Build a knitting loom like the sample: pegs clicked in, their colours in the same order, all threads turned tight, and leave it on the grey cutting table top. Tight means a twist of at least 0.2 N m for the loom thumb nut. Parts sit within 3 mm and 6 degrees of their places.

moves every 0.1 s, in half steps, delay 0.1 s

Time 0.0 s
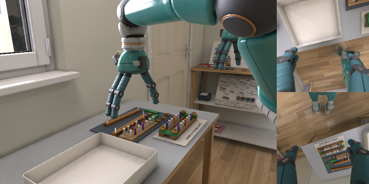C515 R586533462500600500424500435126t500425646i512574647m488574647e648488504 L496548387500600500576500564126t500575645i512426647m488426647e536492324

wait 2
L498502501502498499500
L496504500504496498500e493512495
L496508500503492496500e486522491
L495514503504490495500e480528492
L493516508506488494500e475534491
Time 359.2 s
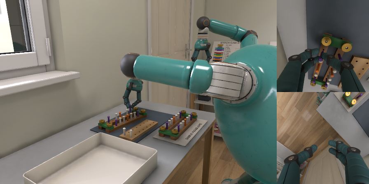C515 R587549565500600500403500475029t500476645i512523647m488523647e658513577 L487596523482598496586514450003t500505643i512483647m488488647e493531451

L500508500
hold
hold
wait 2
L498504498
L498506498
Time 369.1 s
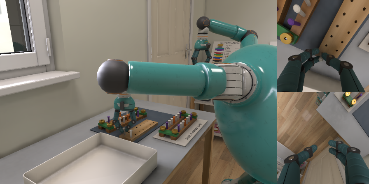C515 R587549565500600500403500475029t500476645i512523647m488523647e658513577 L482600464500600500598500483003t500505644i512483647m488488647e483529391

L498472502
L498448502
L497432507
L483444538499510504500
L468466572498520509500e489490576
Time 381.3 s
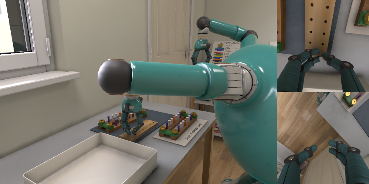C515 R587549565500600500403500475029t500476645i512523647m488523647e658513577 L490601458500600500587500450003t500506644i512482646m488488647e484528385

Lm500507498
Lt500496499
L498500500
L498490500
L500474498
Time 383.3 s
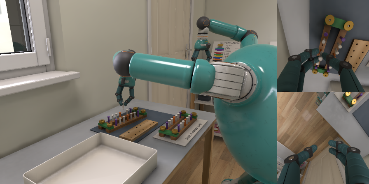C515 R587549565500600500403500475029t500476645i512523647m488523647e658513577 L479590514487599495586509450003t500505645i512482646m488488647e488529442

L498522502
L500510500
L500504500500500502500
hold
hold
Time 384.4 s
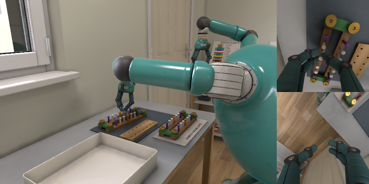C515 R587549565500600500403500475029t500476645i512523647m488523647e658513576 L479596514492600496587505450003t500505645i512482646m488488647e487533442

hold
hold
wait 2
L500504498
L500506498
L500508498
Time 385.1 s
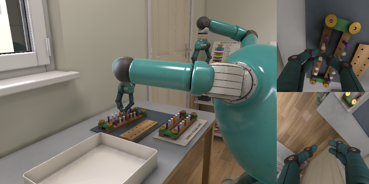C515 R587549565500600500403500475029t500476645i512523647m488523647e658513577 L479597514492600496587505450003t500505645i512482646m488488647e487534441

L500508500
hold
hold
hold
L500506500
L500508500
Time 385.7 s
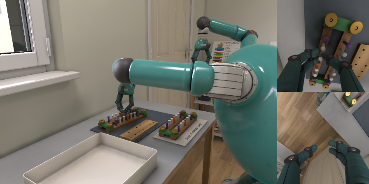C515 R587549565500600500403500475029t500476645i512523647m488523647e658513577 L479598514492600496587505450003t500505645i512482646m488488647e487534441

L500510500
L500510500
hold
hold
Lt500504499i500496500m500497499
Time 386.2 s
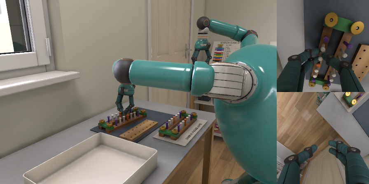C515 R588549565500600500403500475029t500476645i512523647m488523647e658513577 L479599514492600497587505450002t500505645i512482646m488488647e487535441

hold
Lt500504499m500497499
Lt500505500m500496500
Lt500507501m500494501
Lt500508502m500494501
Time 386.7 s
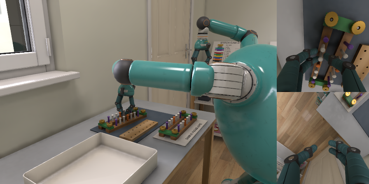C515 R587549565500600500403500475029t500476645i512523647m488523647e658513577 L479599513492600496587505450014t500512644i512479647m488483646e487535441

Lt500507502
Lt500504501
Lt500502500
Lt500501500
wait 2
L498480500503500495500t500502500i500502500m500502500
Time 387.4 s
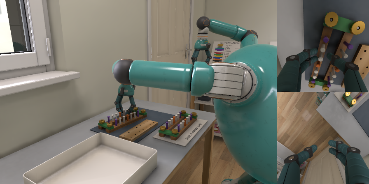C515 R587549565500600500403500475029t500476645i512523647m488523647e658513577 L479599514492600496587505450022t500518646i512479647m488479647e487535441

L496460501506500489500
L483460506504500489500i500502500
L470474512502500491500
L472492512
L479506508
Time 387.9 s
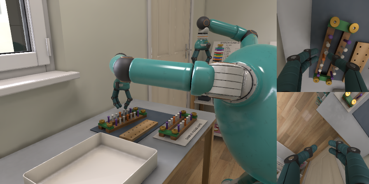C515 R587549565500600500403500475029t500476645i512523647m488523647e658513577 L474592516500600500587500450022t500520646i512481646m488481647e488533442

L489512504
L494510501
L498510498
L500512498
L502516498
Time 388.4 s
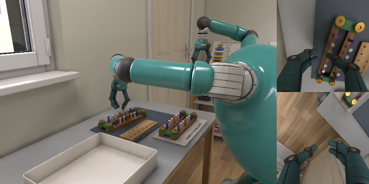C515 R588549565500600500403500475029t500476645i512523647m488523647e658513577 L472593516500600500587500450020t500518645i512481646m488481647e488534443

L502516498
L502518498t500504502
L502518498
L502518498t500506503
Lt500507503
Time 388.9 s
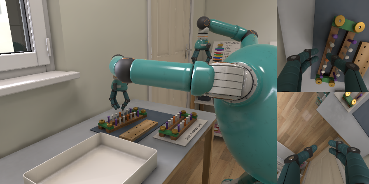C515 R588549565500600500403500475029t500476645i512523647m488523647e658513577 L473594516500600500587500450018t500516644i512481646m488481647e488534443

Lt500508504
hold
L500508498t500511502i500496500m500495500
L502494498t500521501i500488500m500487500
L503480493500502500500t500532499i500480500m500479500
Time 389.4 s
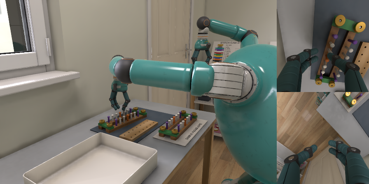C515 R587549565500600500403500475029t500476645i512523647m488523647e658513577 L473594515500600500587499450033t500527646i512477647m488477647e488534443

L511476475500512502500t500531498i500475500m500475500
L520486457500524500500t500523499i500473500m500473500
L521496453500526500500t500512500i500479500m500480500e482490451
L518500460500522500500t500504500e487488454
L513500473500514498500m500495499
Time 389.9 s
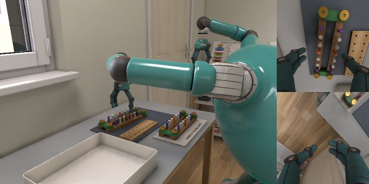C515 R587549565500600500403500475029t500476645i512523647m488523647e658513576 L477590506499600500576501436099t500560645i512444647m488444647e484531432

L505500487500506498500
L503500493
L502500498500502500500
L500500500
L500500500
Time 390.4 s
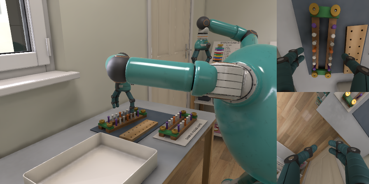C515 R587549565500600500403500475029t500476645i512523647m488523647e658513576 L478590504500600500574500433100t500559645i512442647m488442646e483531429

hold
hold
L500516500
L500534500
L500542500
L500544500
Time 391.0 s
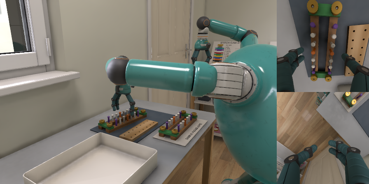C515 R587549565500600500403500475029t500476645i512523647m488523647e658513577 L478596504500600500574500433100t500559645i512442647m488442646e483534430

L500542498
L500540500
L500532500
L500522500
L500512500
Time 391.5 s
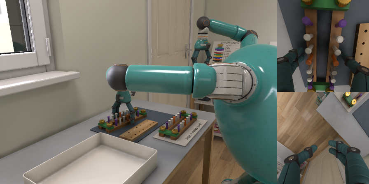C515 R587549565500600500403500475029t500476645i512523647m488523647e658513577 L478606504500600500574500433100t500559645i512442647m488442646e483539430

hold
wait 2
Lt500492500i500504499m500506500
hold
Lt500494500i500504500m500506500
Lt500499500i500506500m500506500
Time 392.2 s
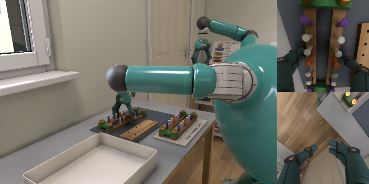C515 R587549565500600500403500475029t500476645i512523647m488523647e658513577 L478606504500600500574500433089t500552645i512446646m488447646e483539430

Li500506500m500506500
Lt500499500i500505500m500506500
Lt500497500i500506500m500506500
Lt500496500i500506500m500501500
Lt500496500i500501500
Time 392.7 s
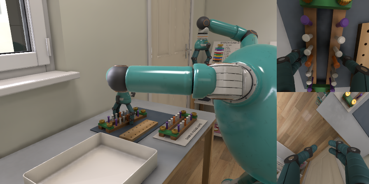C515 R587549565500600500403500475029t500476645i512523647m488523647e658513577 L478606504500600500574500433081t500551645i512453646m488453646e483539430

Lt500496500m500499500
hold
Lt500498500i500504500m500504500
Lt500490500i500512500m500512500
Lt500479498i500520499m500519499
Lt500472496i500524498m500523498
hold
Lt500470495i500524497m500524497
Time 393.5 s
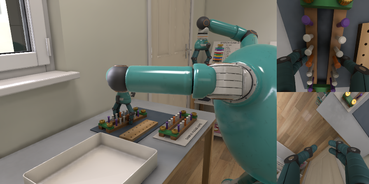C515 R587549565500600500403500475029t500476645i512523647m488523647e658513577 L478606504500600500574500433074t500546646i512455647m488455647e483539430

hold
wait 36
L500488500
L500472500
L498446500
L500428502
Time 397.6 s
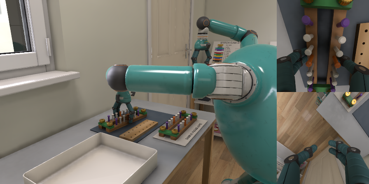C515 R587549565500600500403500475029t500476645i512523647m488523647e658513576 L478603504500600500574500433074t500546646i512455647m488455647e483536429

L505418503
L510418508500496500500
L534442528500474500500
L559470547500450500500
L573488559500440500500e522486561
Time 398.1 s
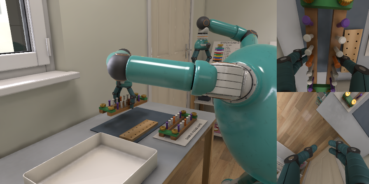C515 R587549565500600500403500475029t500476645i512523647m488523647e658513576 L483585508500600500583500444074t500546646i512455647m488455647e485528435

L575496560500440500500e527486562
L575498558500440500500
L575496558500440500500
L575498558500440502500
L575498560502440502500
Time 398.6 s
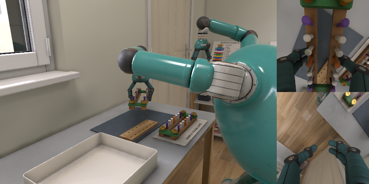C515 R587549565500600500403500475029t500476645i512523647m488523647e658513577 L504584524500600499600500498074t500546646i512455647m488455647e494526453

L575498560502440500500
L575498558502440500500
L575496558502440502500
L575496558502440502500
L577496560502440500500
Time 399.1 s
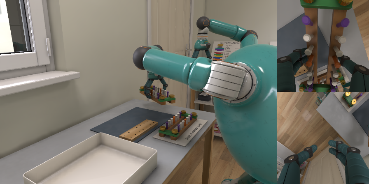C515 R587549565501600500403500475029t500476645i512523647m488523647e658513577 L525584541500600500585500553074t500546646i512455647m488455647e509526470

L573500557502442500500
L556512546502454502500
L538526529500470502500
L519538514500484500500
L505546505
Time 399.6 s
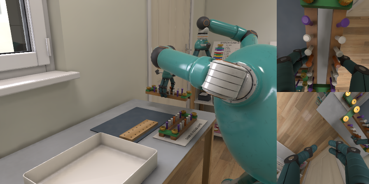C515 R587549565500600500403500475029t500476645i512523647m488523647e658513577 L540588553500600499556501583074t500546646i512455647m488455647e524529481

L498550500
L500550500
L500550500
L500546500
L500532498
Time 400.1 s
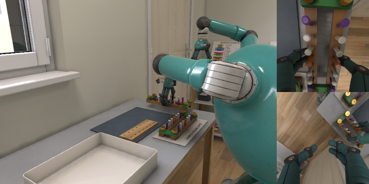C515 R587549565500600500403500475029t500476645i512523647m488523647e658513577 L540603553500600499555501584074t500546646i512455647m488455647e524537481

L500518498
L500514500
L502510500
L502504500
hold
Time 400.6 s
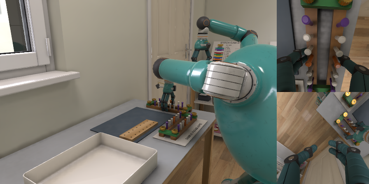C515 R587549565500600500403500475029t500476645i512523647m488523647e658513577 L540608553500600500555500583074t500546646i512455647m488455647e524539481

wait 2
L500502500500500500500t500483498i500514499m500513499
Lt500498500i500501500m500501500
Lt500501500i500499500m500499500
Lt500502500i500498500m500498500
L500502500500498500500t500503500i500497500m500497500
L500498500t500507500i500493500m500493500
L500486500i500492500m500492500
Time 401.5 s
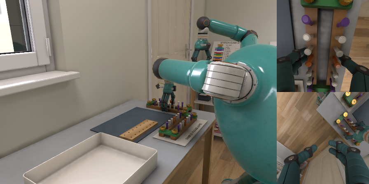C515 R587549565500600500403500475029t500476645i512523647m488523647e658513577 L540608553500600500554500584083t500551646i512451647m488451646e524539481

L500472500t500504500i500495500m500494500
L500454500t500501500m500498500
L498438500
L498416500m500501500
L502402500
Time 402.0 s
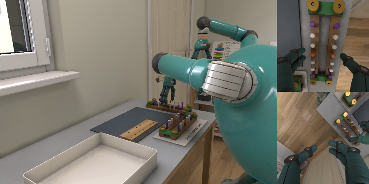C515 R587549565500600500403500475029t500476645i512523647m488523647e658513577 L540593553500600500554500584091t500554646i512446647m488446647e523531480

L502410500
L500428500
L498454500
L498474500
L500490500
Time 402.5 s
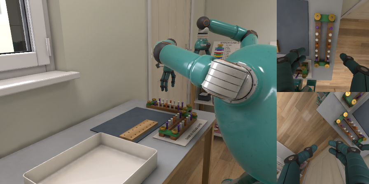C515 R587549565500600500403500475029t500476645i512523647m488523647e658513577 L540576553500600500554500584091t500555646i512446647m488446647e525522480

L500496500
hold
hold
hold
hold
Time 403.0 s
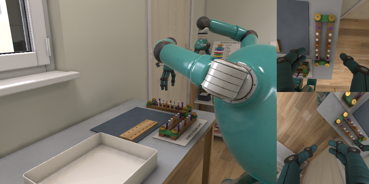C515 R587549565500600500403500475029t500476645i512523647m488523647e658513577 L540576553500600500555500584091t500555646i512446647m488446647e525522480

hold
hold
hold
hold
hold
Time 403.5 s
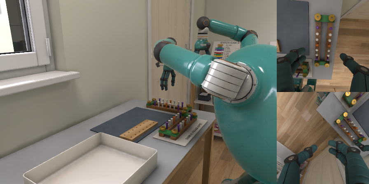C515 R587549565500600500403500475029t500476645i512523647m488523647e658513577 L540576553500600500554500584091t500555646i512446647m488446647e525522480

done
